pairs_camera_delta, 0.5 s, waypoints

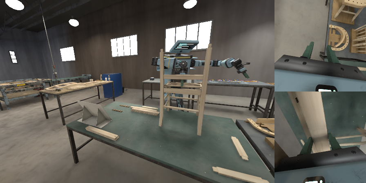R 460 -66 1078, -4 99 9, 45 -7 89, 51. L 1298 -171 1239, 52 85 -10, -52 22 -83, 43. Base. Camera 1248, -4 -97 -24

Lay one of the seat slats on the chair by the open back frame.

R: position x=+0 y=+5 z=+1 rotation rx=-0.1 ry=-0.1 rz=-0.1 grip=-10 | L: position x=+0 y=+0 z=+0 | base forward=+0 left=+0 turn_left=+0.0
